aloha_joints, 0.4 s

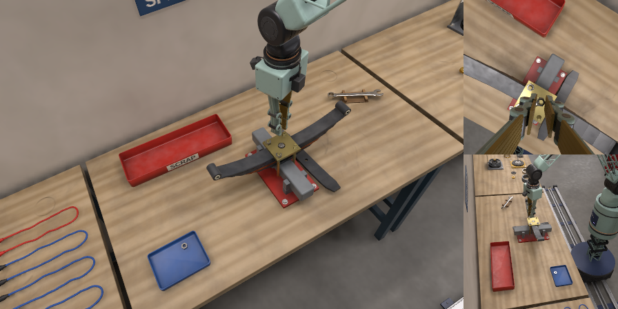R joints -11 33 102 0 45 -10, 773 150 220, 0 0 -100, 37 -93 0, 18. Torso joints 158. Base. Camera 224 539 960, 57 -23 -79, -48 -87 -9
[-0.201, 0.575, 1.776, 0.000, 0.787, -0.176, 0.10, 0.158, 0.000, 0.000, 0.000]

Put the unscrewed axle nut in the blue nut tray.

[-0.353, 0.555, 1.766, -0.007, 0.823, 0.085, 0.00, 0.158, 0.000, 0.000, 0.000]
